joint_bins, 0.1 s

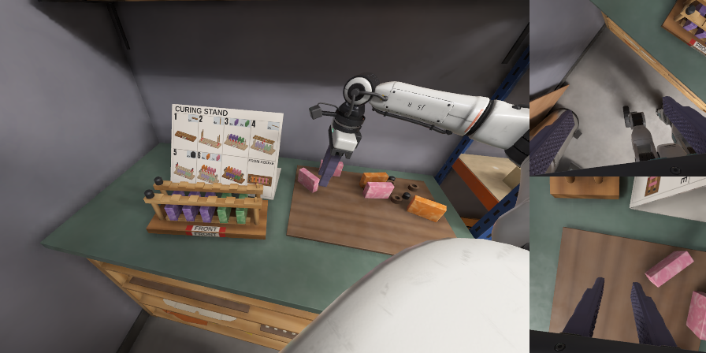R joints 97 86 -94 101 -86 86 -28, 411 -467 141, 10 9 -99, 68 -73 0, 39. L joints 144 27 -126 72 -45 100 -146, 480 216 404, 0 0 -100, 0 -100 0, 128. Torso joints 384. Base. Head -36 40. Camera 139 -50 532, 62 -45 -64, -59 -81 0

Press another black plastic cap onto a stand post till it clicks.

126 136 129 124 127 130 117 78 128 128 128 128 128 128 128 255 128 128 128 128 128 128
